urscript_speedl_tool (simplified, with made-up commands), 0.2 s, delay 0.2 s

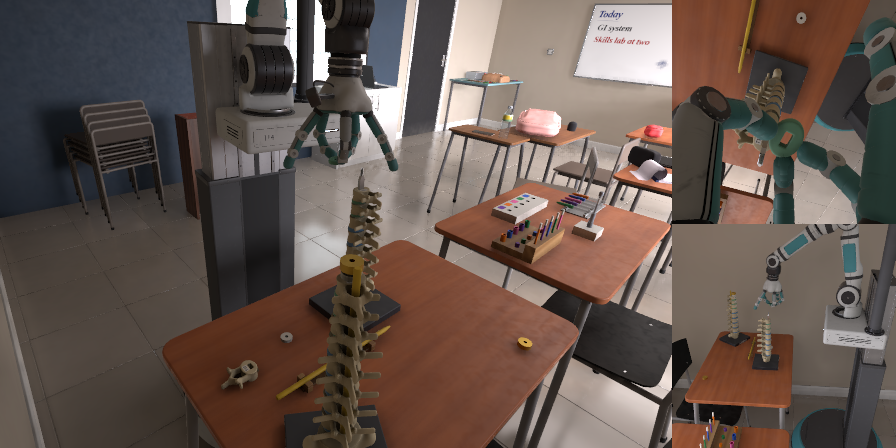R 18 221 714, 0 100 -7, -11 7 99, 23, tips 0 -22 133, 94 -31 143, 11 15 133, -11 15 132, -95 -31 143. Base. Camera 574, 2 44 90, 100 -5 0

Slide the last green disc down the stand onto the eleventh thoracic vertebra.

speedl(in_tool([-0.062, 0.027, 0.057, 0.09, 0.02, -0.14]), a=5)
rq_move(241)
set_thumb([0.000, 0.000, 0.000])
set_index([0.000, 0.000, 0.000])
set_middle([0.000, 0.000, 0.000])
set_ring([0.000, 0.000, 0.000])
set_little([0.000, 0.000, 0.000])
set_base([0.000, 0.000, 0.00])
